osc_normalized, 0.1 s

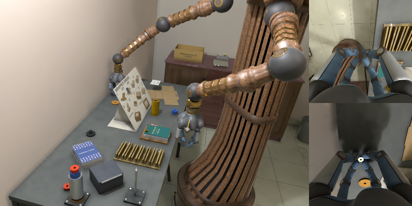R 667 -584 10, 1 -1 -100, -34 94 -1, 18, tips 0 -18 179, 20 0 179, 0 20 179, -19 0 179. L 470 286 134, 0 0 -100, 98 21 0, 22, tips 0 21 179, 20 0 179, 0 -20 179, -20 1 179. Base. Camera 985 1199 878, -30 -84 -46, -95 30 7

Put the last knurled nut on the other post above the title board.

[0.000, 0.000, 0.000, 0.000, 0.000, 0.000, 0.92, 0.000, 0.009, 0.000, 0.000, 0.000, 0.000, 0.000, -0.008, 0.000, 0.000, 0.000, 0.000, 0.000, 0.000, 0.000, 0.000, 0.000, 0.000, 0.78, 0.000, 0.000, 0.000, 0.000, 0.000, 0.000, 0.000, 0.000, 0.000, 0.000, 0.000, 0.000, 0.000, 0.000, 0.000]
